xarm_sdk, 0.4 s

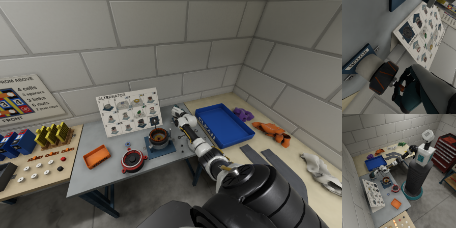R 624 -555 127, 65 -74 -16, 74 67 -11, 1, tips 22 36 106, 18 58 108, 6 45 62, -10 42 56, -22 42 51. Base. Head -37 41. Camera 62 -59 733, 60 -45 -67, -60 -80 0
arm.set_servo_cartesian([624.5, -554.6, 126.8, -144.8, 78.6, 166.8])
arm.set_gripper_position(7)
arm.move_thumb(22.0, 35.8, 106.2)
arm.move_index(18.4, 57.9, 108.3)
arm.move_middle(6.4, 45.3, 62.4)
arm.move_ring(-10.4, 42.2, 56.1)
arm.move_little(-21.8, 41.6, 51.4)
base.move(0.0, 0.0, 0.0)
head.move(-37.0, 41.4)

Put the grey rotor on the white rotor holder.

arm.set_servo_cartesian([624.5, -554.0, 120.6, -146.0, 78.3, 165.5])
arm.set_gripper_position(1)
arm.move_thumb(21.3, 61.1, 86.7)
arm.move_index(24.7, 32.3, 87.9)
arm.move_middle(6.4, 44.4, 62.9)
arm.move_ring(-10.6, 42.5, 55.7)
arm.move_little(-21.1, 40.7, 52.3)
base.move(-0.1, 0.0, 0.0)
